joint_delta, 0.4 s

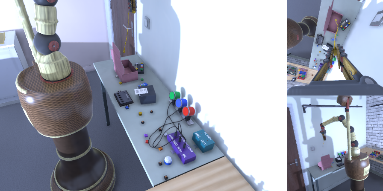R joints -18 13 13 80 -6 73 94, 614 158 562, 3 -10 -99, 96 27 0, 11. Torso joints 412. Base. Camera -63 -1100 992, 40 66 -63, 86 -52 1

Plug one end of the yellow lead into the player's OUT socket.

R568467510533524497600489 B500500500
